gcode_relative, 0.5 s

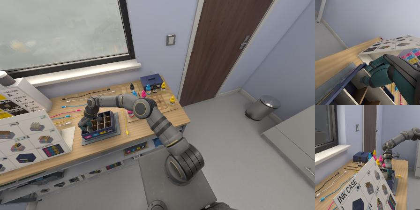R 445 445 93, -6 7 -100, -13 99 8, 0, tips 13 34 105, 21 46 105, 6 44 105. Base. Camera 12 134 711, 59 -21 -78, -33 -94 0

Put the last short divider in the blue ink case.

G91 G1 X-0.1 Y0.0 Z-12.0
